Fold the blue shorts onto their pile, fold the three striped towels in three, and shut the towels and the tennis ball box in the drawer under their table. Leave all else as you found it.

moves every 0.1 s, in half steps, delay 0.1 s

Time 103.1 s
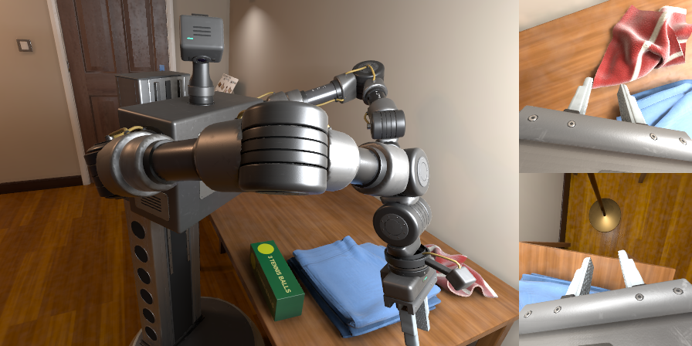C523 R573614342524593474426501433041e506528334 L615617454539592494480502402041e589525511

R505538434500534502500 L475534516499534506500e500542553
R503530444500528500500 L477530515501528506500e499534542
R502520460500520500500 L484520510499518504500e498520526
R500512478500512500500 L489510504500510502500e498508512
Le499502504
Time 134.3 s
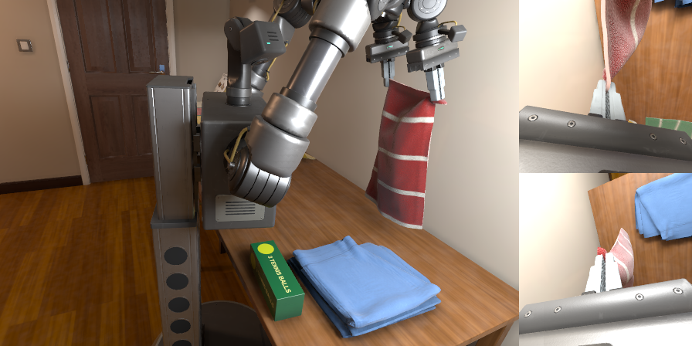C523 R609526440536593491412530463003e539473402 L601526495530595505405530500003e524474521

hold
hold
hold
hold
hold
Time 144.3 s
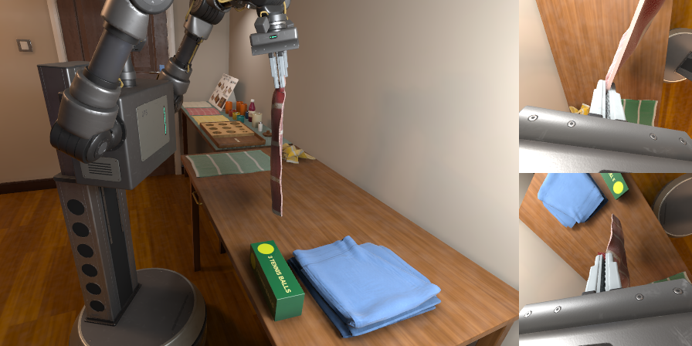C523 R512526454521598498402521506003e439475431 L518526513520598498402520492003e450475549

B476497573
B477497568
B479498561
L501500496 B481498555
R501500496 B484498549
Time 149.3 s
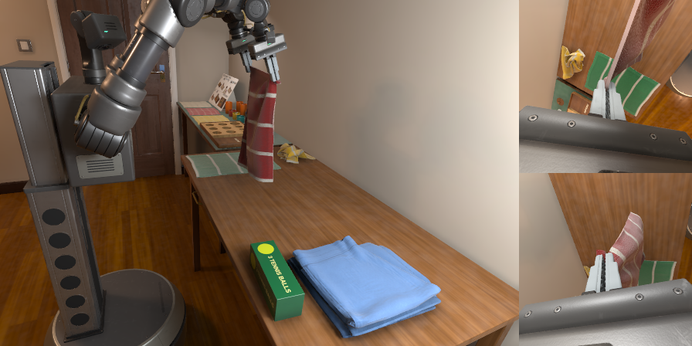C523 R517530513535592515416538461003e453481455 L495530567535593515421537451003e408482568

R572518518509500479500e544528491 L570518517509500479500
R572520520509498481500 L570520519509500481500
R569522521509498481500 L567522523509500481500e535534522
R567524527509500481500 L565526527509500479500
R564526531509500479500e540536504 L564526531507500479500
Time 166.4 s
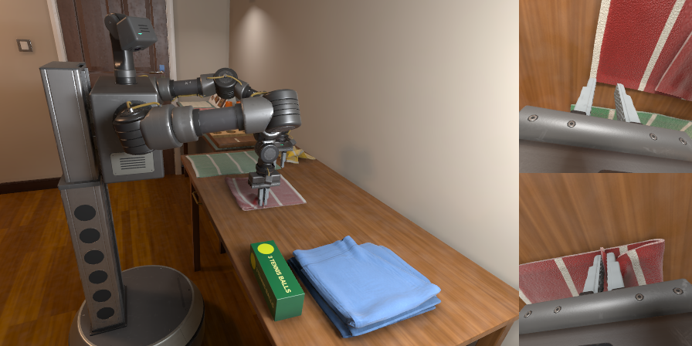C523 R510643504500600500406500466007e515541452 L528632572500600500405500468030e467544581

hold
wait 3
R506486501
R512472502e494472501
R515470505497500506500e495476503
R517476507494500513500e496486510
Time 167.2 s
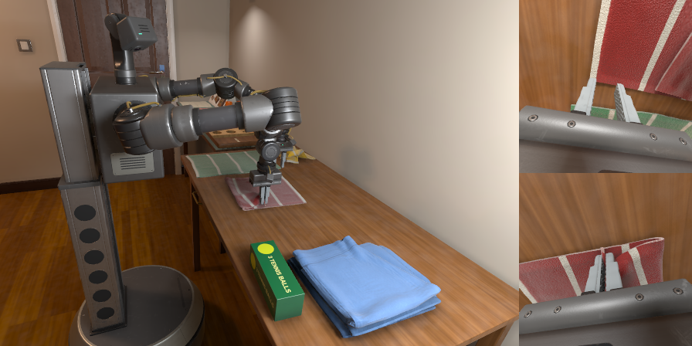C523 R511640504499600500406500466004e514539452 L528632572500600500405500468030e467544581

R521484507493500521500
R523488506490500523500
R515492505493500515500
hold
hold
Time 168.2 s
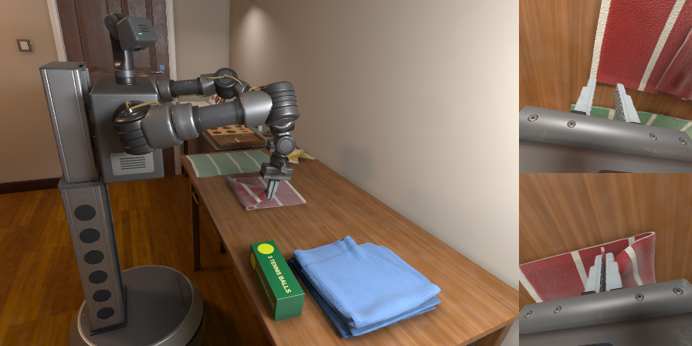C523 R516636506483598494408482466004e513538457 L528632572500600500405500468030e467544581

R502496500500500500523
R504496503
R504496503
hold
R502498500
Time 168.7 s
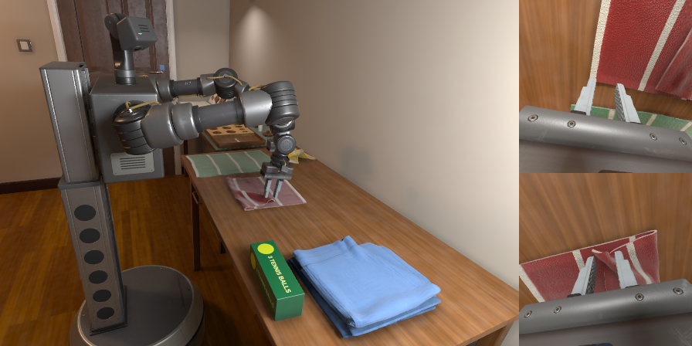C523 R517635506484598494407483466030e513537457 L528632572500600500405500468030e467544581

hold
hold
R511490506501500496500
R526480512504500490500
R543476521506500487500
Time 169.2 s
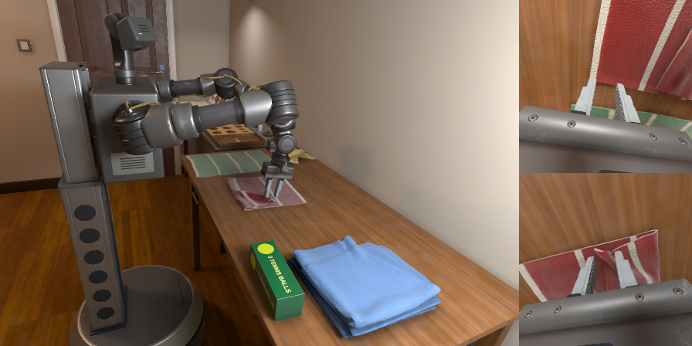C523 R518634507485599494407484466030e513537458 L528632572500600500405500468030e467544581

R555480525507500485500
R560488528504502487500
R561500526504502490500
R565508527503502492500e496512538
R563510526503502494500e493510541
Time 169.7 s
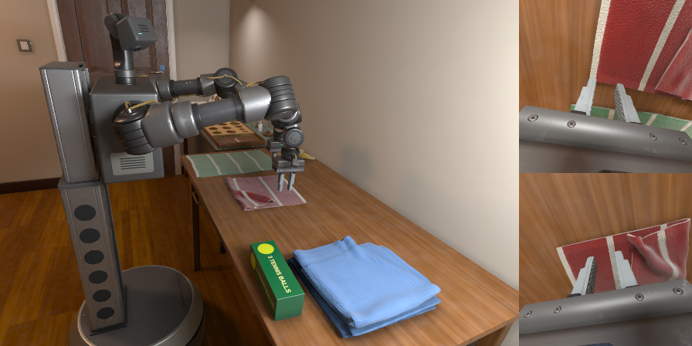C523 R532631513496600499406495467030e512535462 L528632572500600500405500468030e467544581

R551510522501502494500e494514536
R538512516501502494500
R519508507
hold
R500500500
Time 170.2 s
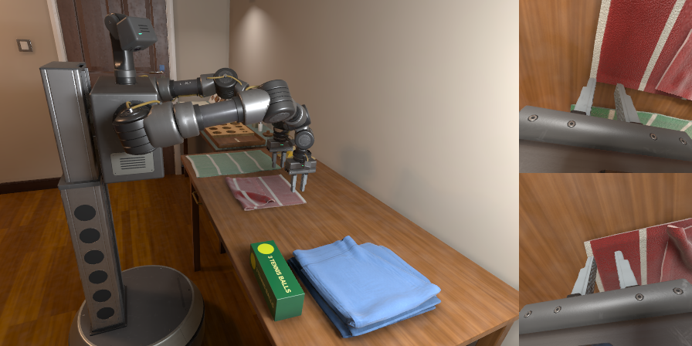C523 R544633517500600500405500468030e511539470 L528632572500600500405500468030e467544581

hold
hold
hold
R486498500500494500500
R470496499500488500500
R454494497500482500500
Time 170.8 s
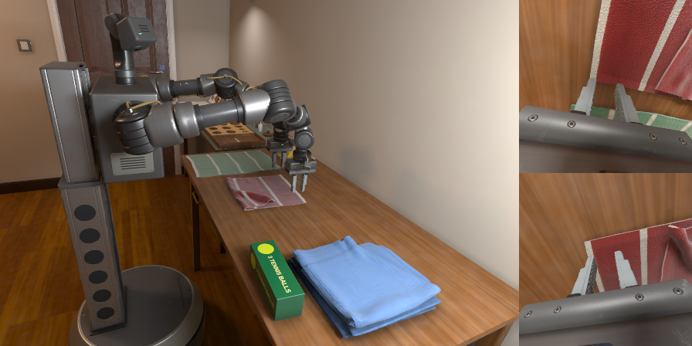C523 R542633517500600500406500465030e511538469 L528632572500600500405500468030e467544581

R444494497500478500503
R440496496500476500500
R440496496500474500500
R440498494500474502500e498482486
R440500492500474502500e498482489
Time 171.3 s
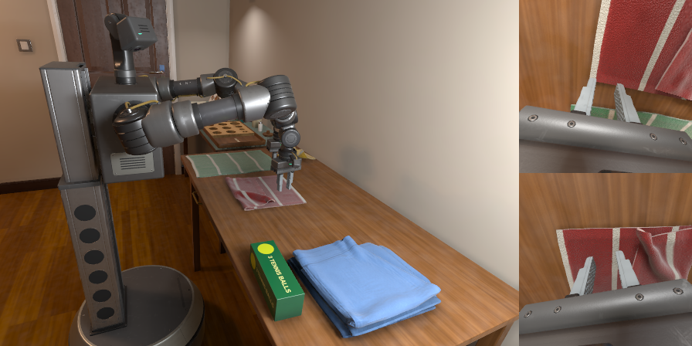C523 R527632517500600500416500446033e511533464 L528632572500600500405500468030e467544581

R437504492500472500500e497486491
R433506491500472500500
R437512492500470502500
R446520493500470502500
R466534495500480500500
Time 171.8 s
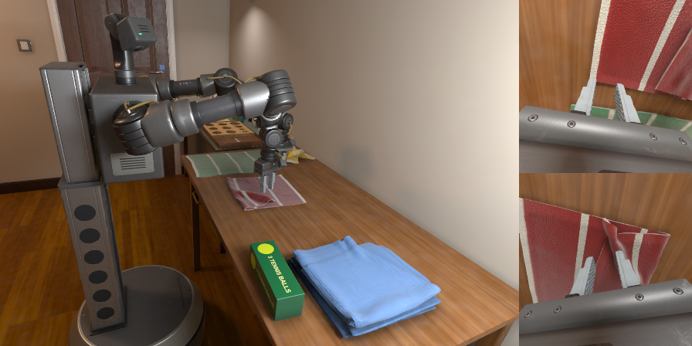C523 R511634515500600500433500426033e511532463 L528632572500600500405500468030e467544581

R486542498500490500500
R496544499
R500536500
R498522500
hold
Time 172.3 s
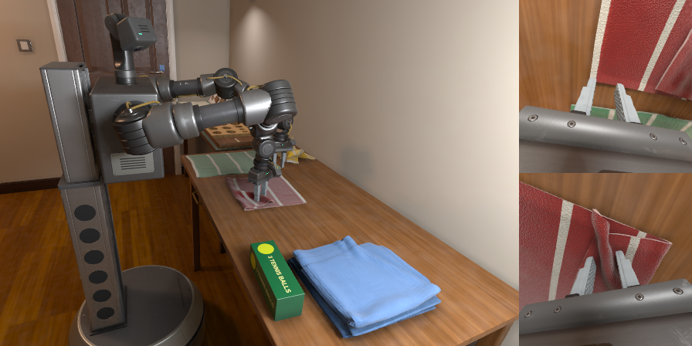C523 R508644515500600500438500421033e512539465 L528632572500600500405500468030e467544581

hold
R500504498
R500504498500500500507
hold
hold
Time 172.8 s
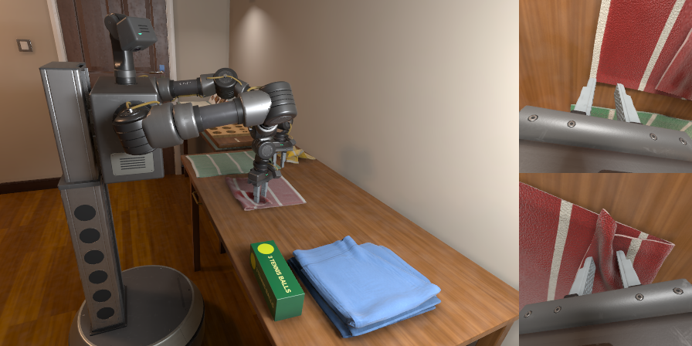C523 R507644515500600500438500421039e512539465 L528632572500600500405500468030e467544581

hold
R500504498500500502508
hold
R501504496500500500507
hold
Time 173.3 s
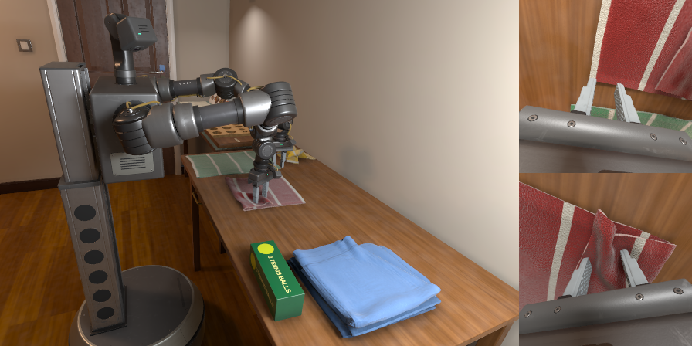C523 R507644515500600500439500421053e513539464 L528632572500600500405500468030e467544581

R501504496498500500508
hold
R500504498500500500507
R501504496
R501504496500500500508
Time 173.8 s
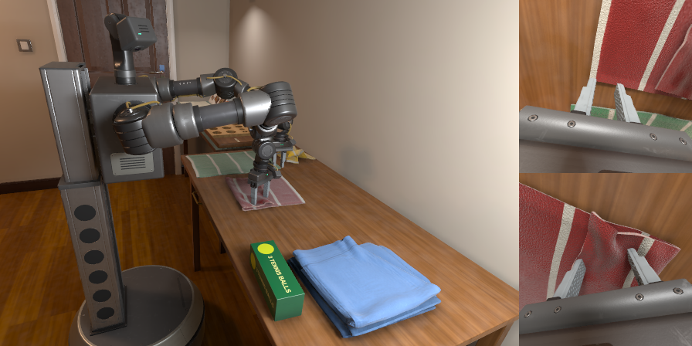C523 R507644514500600500439500421067e513539464 L528632572500600500405500468030e467544581

hold
hold
R499504496
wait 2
R500504498
R500500498498502500495
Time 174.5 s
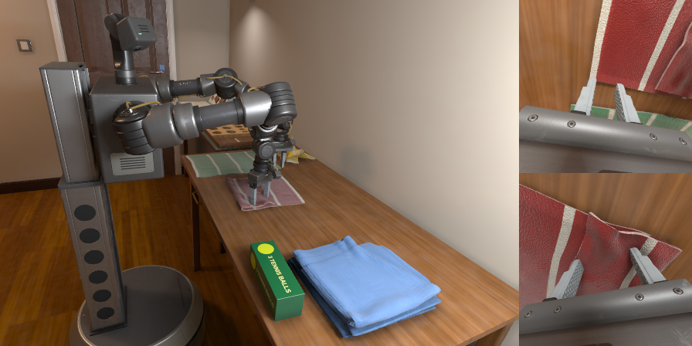C523 R507644514500600500439500421075e513539464 L528632572500600500405500468030e467544581

R500484498
R502466498500504500490e495472493
R510454502500512500490e493464491
R518456503500518500484e493468493
R540464504500526500500
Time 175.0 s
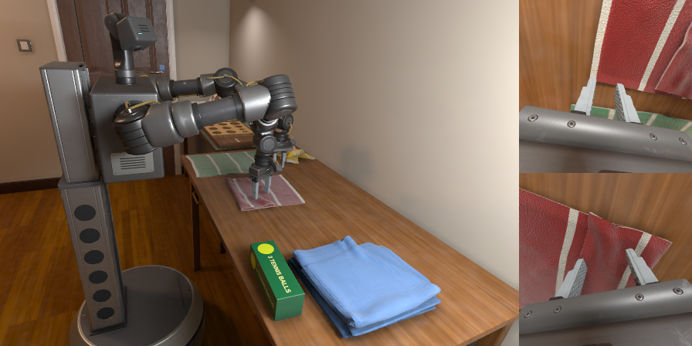C523 R509636514500600500433500426049e511533462 L528632572500600500405500468030e467544581

R560476504500532500489
R574486504500536500500
R576494506500534500497
R574498508500530500500
R569500509500528500497
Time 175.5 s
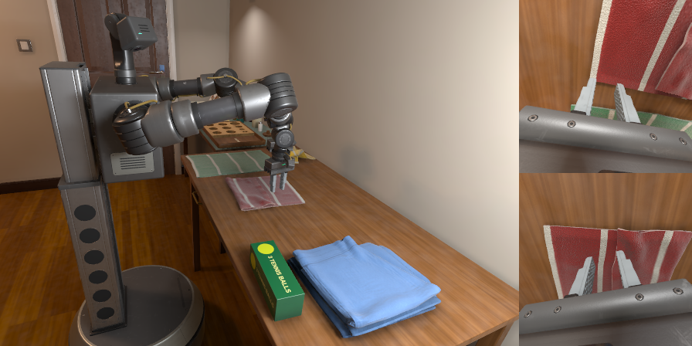C523 R528632515499600500414500449035e512534463 L528632572500600500405500468030e467544581

R569502511500526500500
R569504511500524498500
R555506509500520498500
R539506506500514498500
R522502504
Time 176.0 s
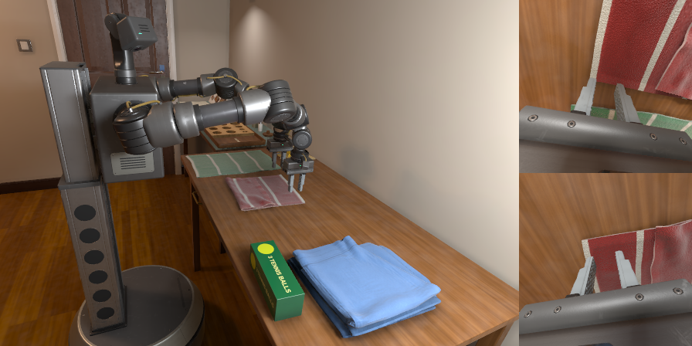C523 R543633517499600500405500467032e512539469 L528632572500600500405500468030e467544581

R508500501500502500497
R500500500500500500497
hold
hold
hold
R504506501500502500500 L502508500
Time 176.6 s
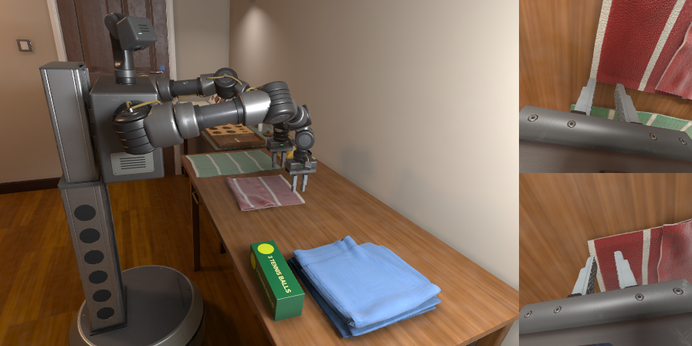C523 R544633517500600500405500468029e512540470 L528632572500600500405500468030e467544581

R508514501500504500500 L506518499500500500497
R512526504500506500500 L510530500e508540485
R512532502500506500500 L510538500500498500500e507552479
R508536501 L506544501
R504536501 L504540501
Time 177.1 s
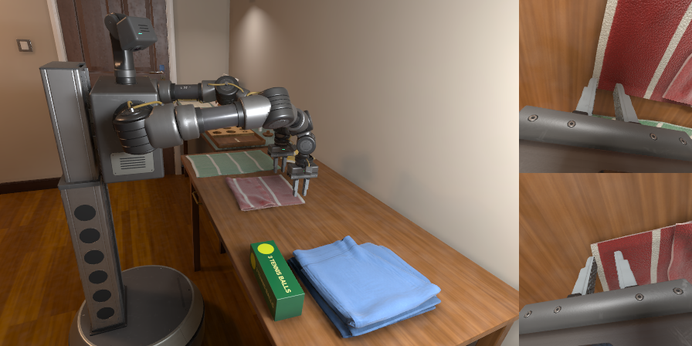C523 R547640518499600500404499472029e512545472 L530640572500600500406500467027e468553577

R500532502 L500532500
R500524500 L500522500
R500512500 L500512502
R500504500500502500497
R502506500500502500496
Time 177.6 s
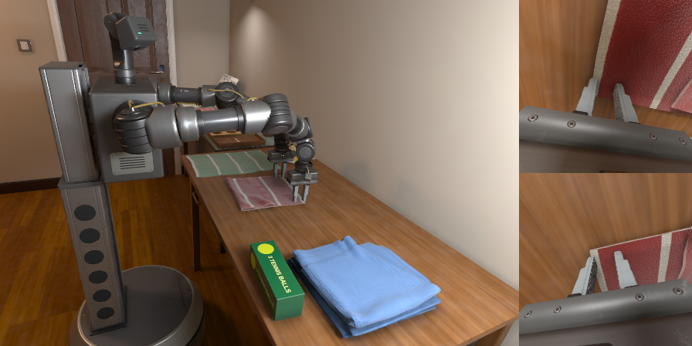C523 R547645518500600500404500472029e512549473 L530645572500600500406500467027e469557576

R500506500500500500509
hold
hold
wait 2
R498506500498500500495 L500506500500500500496
R496506499498500500490 L498506500500500500490
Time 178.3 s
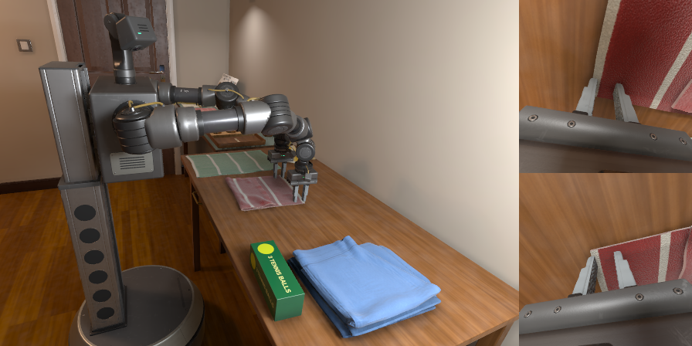C523 R547645518500600500404500472028e512549473 L530645572500600500406500467027e469557576

L496506499500500500490
R496504497500500502495 L496506499500500500494
L496506497
R496506497500500500495 L494506497500500502491
R494506497 L494504499500500502496
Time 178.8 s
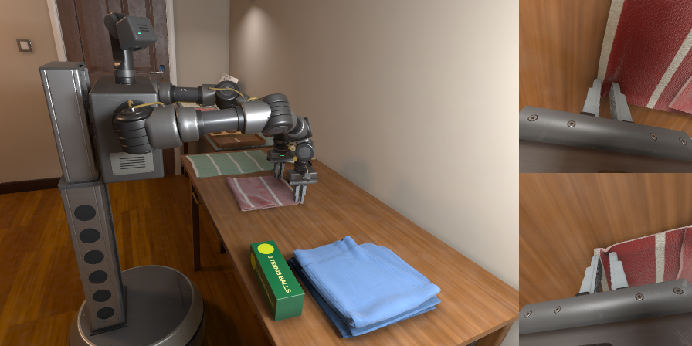C523 R546645518500600500404500472014e512549473 L529645572501600500406501467014e468556578

R494504497500500500497 L496506499500500500497
L496506499
R496506497 L494504499500500502495
R494506497
R495504495 L496506499
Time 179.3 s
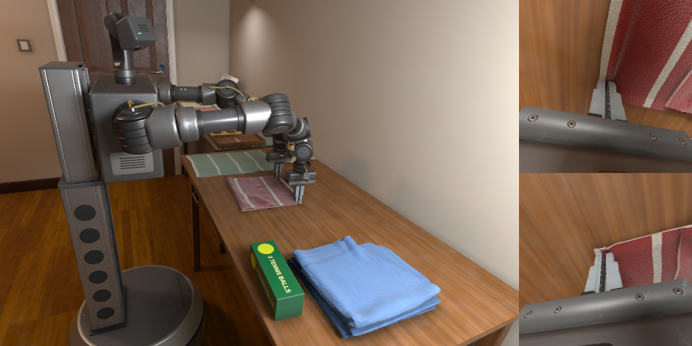C523 R545645518501600500404501472005e513548471 L528645571500600500406500467004e468555579

hold
L496504499500500500490
hold
hold
hold
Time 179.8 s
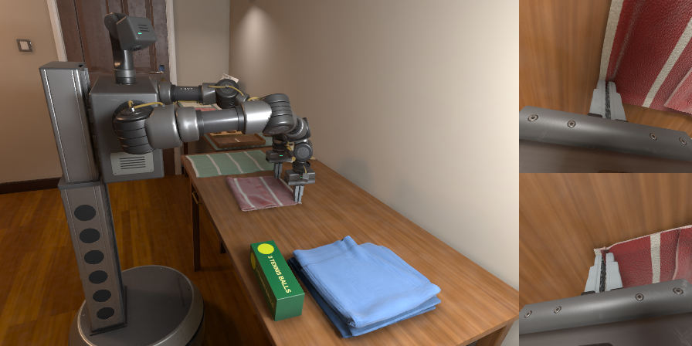C523 R545645517500600500404501472005e513548471 L528645571501600500406501467003e468555580

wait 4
R496492497500498502500 L496492499
R492478497500496502500 L492478499500502502500
R488462496500496500500 L488462496500504500500
R484452497500496498500 L485452495502504498500
R481448495501498494500 L479450494503502496500
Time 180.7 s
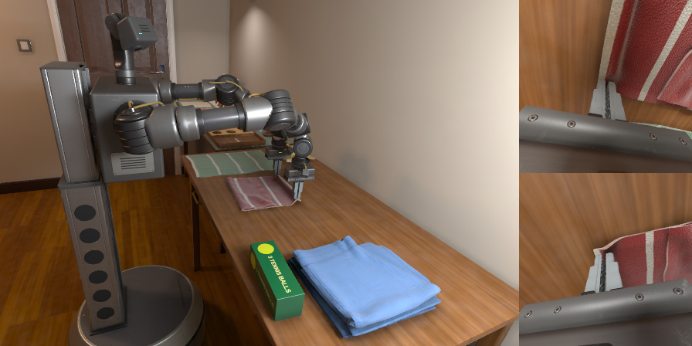C523 R543639517500600501405500470005e513545469 L526639571501600500405501468003e467551582

R477452490501498492500 L473452492501500494500
R473456490503500492500e497458467 L469456489501500492500
R469462489503500494500 L465460488503500492500
R465466488504500490500 L462466486504500490500
R462470486504500488500 L460470485504500488500
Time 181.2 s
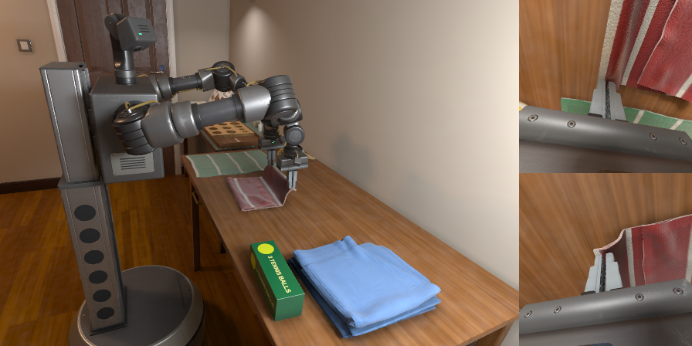C523 R536627515507600503405507469005e512534461 L519627568507600503405508469003e463538593

R458476483504500487500 L456474485504500487500
R456478483504500487500 L454478484504500487500
R456484483504500487500 L454484482504500487500
R456490483504500487500 L454492482506500489500
R454500484504500487500 L454500482506500487500
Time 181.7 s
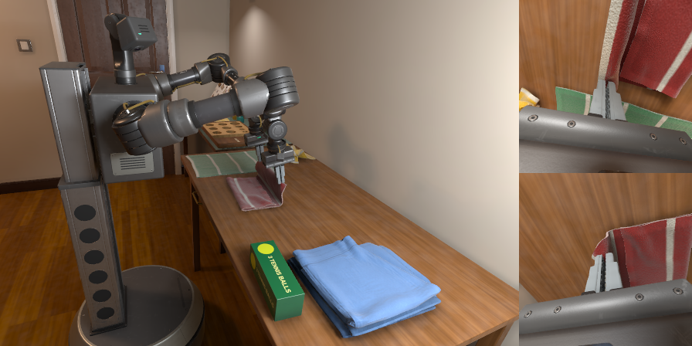C523 R523622510521597507407522470004e511527451 L505622564521598507407522469003e457530603

R454508482504500487500e498492498 L454508482504500487500
R454518482504500487500e499496506 L452518484504500487500
R456522485504500487500 L454522484505500485500
R456526485504500487500 L458526485507500485500
R460528483504500487500 L464528486506500487500
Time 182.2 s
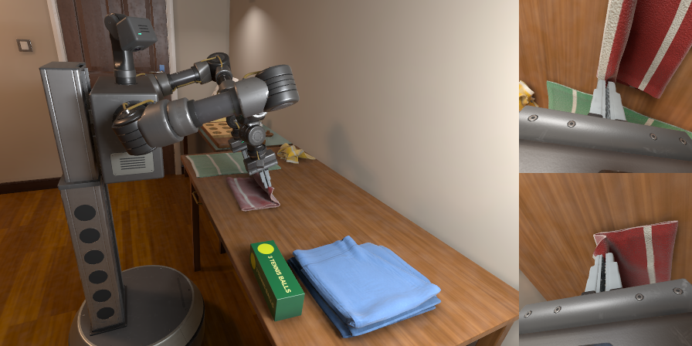C523 R511626506534593511411536471004e511528454 L493626560534593511412536470003e458531603

R466532486504500487500 L466532486506500489500
R467536489504500488500 L467536489506500489500
R471540489504500488500 L471540489504500488500e522518455
R473544490504500488500 L473542492504500488500e521512443
R479538493504500490500 L479538493504500490500e519512448
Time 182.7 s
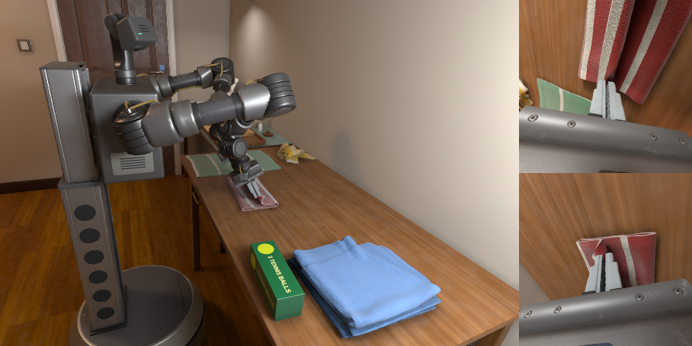C523 R503636503544588515416547473004e511536467 L485636557544588515416547472003e463535592

R485528495501500494500e487516555 L487528496503500492500e514520464
R494514499501500496500e488500537 L492514499e508514485
R498504500 Le503506494
L500500500
hold
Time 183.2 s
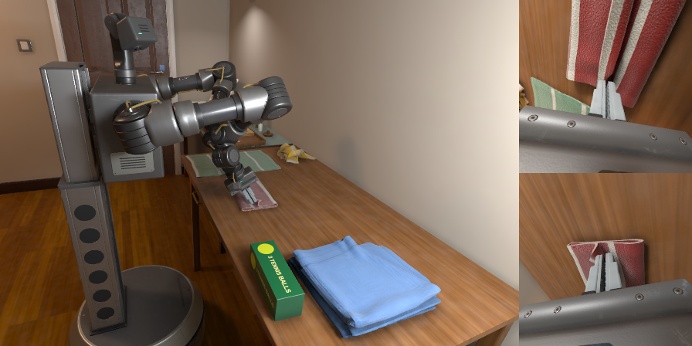C523 R501640503547587516417550474004e510538475 L483640556547587516418550473003e464538587

R500498500500500500506 L500500498500500500510
R496496499497500504500 L496498499499500504507
R490494496497500508516 L490496496497500506517
R488494496496500510500 L488494496497500508500
R490496496497500508500 L488494496497502508500
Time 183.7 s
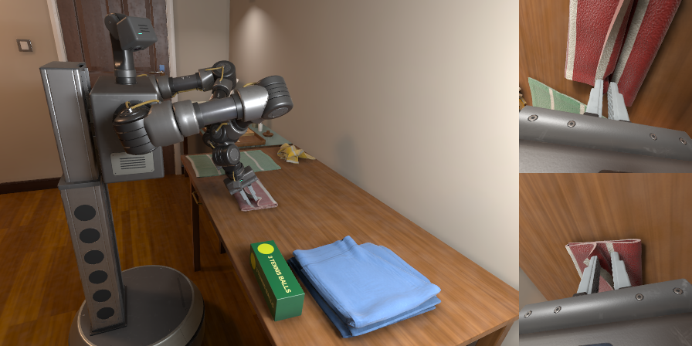C523 R500639502544589515416547473020e510537474 L482639556545588515416547472010e464537588

R494498497 L494496497499500506500
R496498499500500502500 L498498500
hold
hold
hold
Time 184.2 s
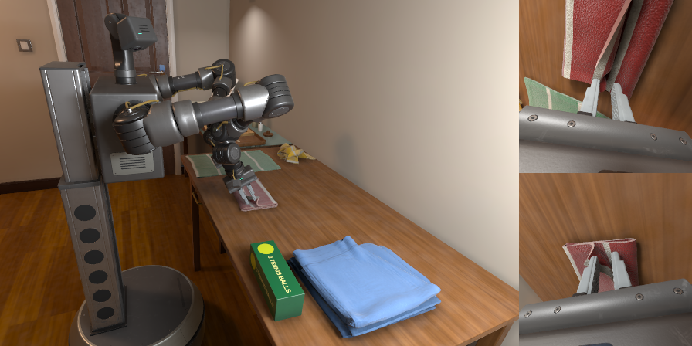C523 R499638502542590514414544472020e510536471 L481638555542590514415544472020e463536590

hold
R487496494497500508504 L485496495497500508504
R473490490493500515509 L473490490493500515509
R474478488492500523500 L471478489492500523500
R479468491492500527503 L479468491492500527503
R487456496492500525500 L489456494490500525500
